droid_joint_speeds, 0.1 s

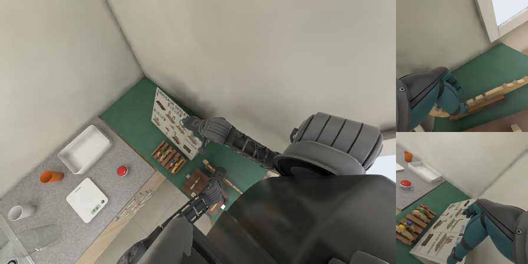R joints -27 10 -13 143 -8 -79 16, 343 -183 336, 0 0 -100, 100 0 0, 96, tips 15 -12 123, 21 106 124, 4 106 125, -13 107 122. L joints 25 13 -109 93 1 -40 33, 107 -136 96, 0 0 -100, -15 99 0, 15, tips 15 -26 124, 15 -68 125, 6 -44 74, -10 -40 66. Torso joints 751. Base. Camera 193 -40 977, 20 -24 -95, -77 -64 0

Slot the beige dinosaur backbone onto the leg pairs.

[0.00, 0.00, 0.00, 0.00, 0.00, 0.00, 0.00, 0.00, 0.000, 0.000, 0.000, 0.000, 0.000, 0.000, 0.000, 0.000, 0.000, 0.000, 0.000, 0.000, 0.20, -0.24, -0.25, -0.40, 0.40, 0.39, -0.36, 0.85, 0.000, 0.000, 0.000, 0.000, 0.000, 0.000, 0.000, 0.000, 0.000, 0.000, 0.000, 0.000, 0.000, 0.000, 0.000, 0.00]
